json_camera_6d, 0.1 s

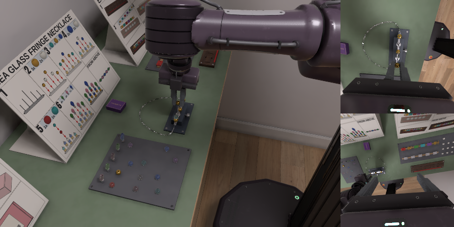R 7 -407 964, 0 73 68, 35 -64 68, 110. L 25 -39 971, -1 73 68, 97 18 -19, 13. Camera 724, 1 -73 -68
{"right": {"position": [0.007, -0.407, 0.964], "rotation": [-0.937, -0.242, 0.251, 0.349, -0.640, 0.685], "gripper": 0.110}, "left": {"position": [0.025, -0.039, 0.971], "rotation": [0.262, -0.656, 0.708, 0.965, 0.183, -0.187], "gripper": 0.013}}

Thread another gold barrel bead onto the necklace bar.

{"right": {"position": [0.007, -0.407, 0.964], "rotation": [-0.937, -0.243, 0.252, 0.350, -0.640, 0.684], "gripper": 0.110}, "left": {"position": [0.025, -0.033, 0.976], "rotation": [0.261, -0.657, 0.708, 0.965, 0.184, -0.185], "gripper": 0.000}}
